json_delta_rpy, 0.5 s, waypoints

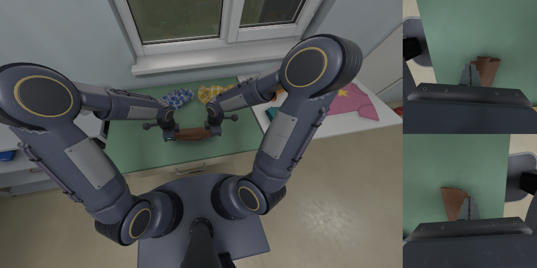R 371 -134 814, 0 0 -100, -100 6 0, 2. L 382 75 817, 0 0 -100, 100 -5 0, 2. Base. Head -10 60. Camera 38 -12 1432, 49 -9 -87, -18 -98 0

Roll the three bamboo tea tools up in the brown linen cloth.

{"right": {"position": {"x": 20.2, "y": -1.3, "z": 40.4}, "grip": 0.03}, "left": {"position": {"x": 21.7, "y": -1.2, "z": 45.8}, "rotation": {"roll": 0.1, "pitch": 0.1, "yaw": 0.0}, "grip": 0.03}, "base": {"forward": 0.0, "left": -0.1, "turn_left": 0.0}}
